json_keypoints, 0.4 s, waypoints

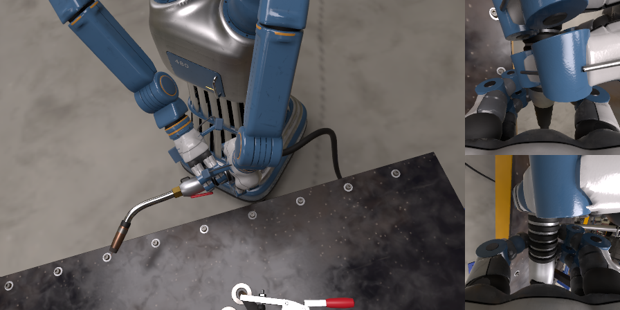R 463 250 137, 33 73 -59, 35 49 80, 33, tips 0 -28 115, 15 28 117, -15 27 117. L 423 290 134, -3 -32 -95, -59 -76 28, 31, tips 0 29 116, 15 -26 117, -15 -23 117. Camera 677 521 976, -31 -28 -91, -50 86 -10
{"right": {"points": [422.5, 162.0, 207.6, 453.4, 237.2, 115.5, 471.9, 262.7, 157.5], "thumb": [0.0, -27.8, 115.1], "index": [15.4, 27.8, 117.3], "middle": [-15.3, 26.9, 116.9]}, "left": {"points": [426.9, 328.4, 247.8, 407.9, 270.2, 141.5, 437.8, 309.2, 127.1], "thumb": [0.0, 29.1, 115.7], "index": [15.4, -26.0, 116.7], "middle": [-14.8, -23.3, 116.6]}}

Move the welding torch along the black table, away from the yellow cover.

{"right": {"points": [422.1, 161.2, 207.8, 455.7, 240.4, 122.1, 468.7, 258.6, 152.2], "thumb": [0.0, -12.0, 107.2], "index": [15.3, 14.3, 111.7], "middle": [-15.3, 14.6, 111.6]}, "left": {"points": [425.8, 327.1, 248.9, 410.7, 274.7, 140.3, 433.3, 304.2, 129.8], "thumb": [0.0, 29.2, 115.7], "index": [15.5, -26.0, 116.7], "middle": [-14.7, -23.3, 116.7]}}
